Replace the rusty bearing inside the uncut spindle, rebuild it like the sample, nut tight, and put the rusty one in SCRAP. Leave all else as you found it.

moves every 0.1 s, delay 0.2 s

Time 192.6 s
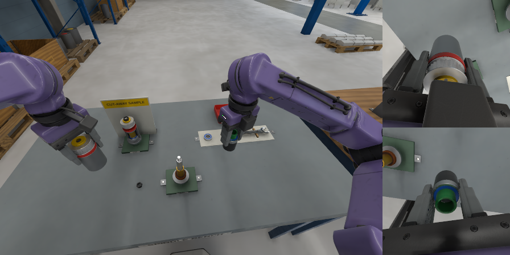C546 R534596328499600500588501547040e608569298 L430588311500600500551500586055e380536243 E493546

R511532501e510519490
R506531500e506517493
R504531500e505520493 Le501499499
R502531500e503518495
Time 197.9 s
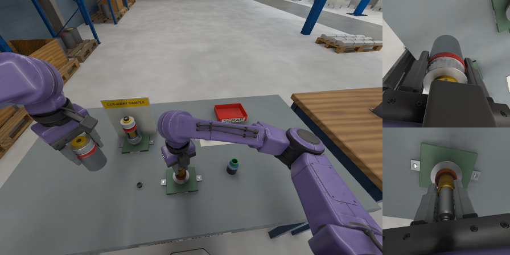C546 R491624318500600500588500547025e574585313 L430588311500600500551500586055e381536243 E493546

hold
R501494500
R501487500
R501474500
R501463500e498473503
R501454500e497468502 Le500501499
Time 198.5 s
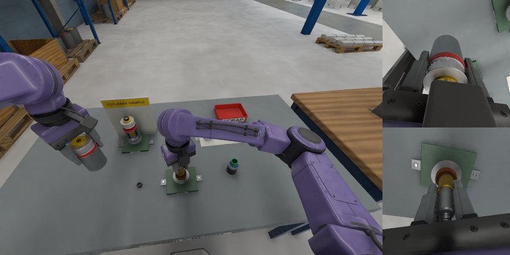C546 R491622318500600500588500547025e574584313 L430588311500600500551500586055e381536243 E493546

R501449500e495466501
R501448500
R501453499
R501463499
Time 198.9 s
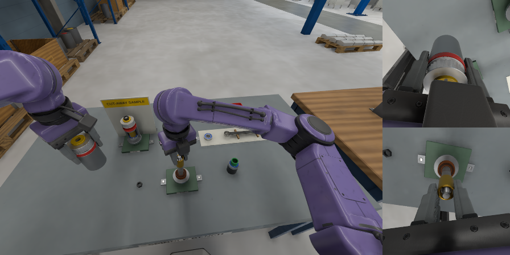C546 R491607319500600500588500547025e573574314 L430588311500600500551500586055e381536243 E493546

R500473499
R500485499
hold
hold
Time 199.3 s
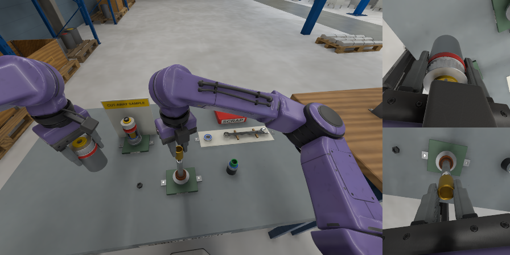C546 R491596318500600500588500547025e572565313 L430589311500600500551500586055e380536243 E493546

hold
R506499502
R514499506
R527499512
R539500517
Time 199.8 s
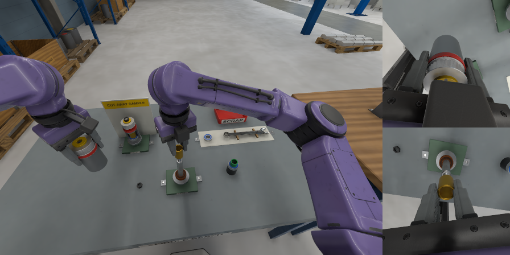C546 R491595318500600500588500547025e572563313 L430589311500600500551500586055e380536243 E493546

R551501522e542510490
R557503525e545513487
R554513524e543521486
R547525521
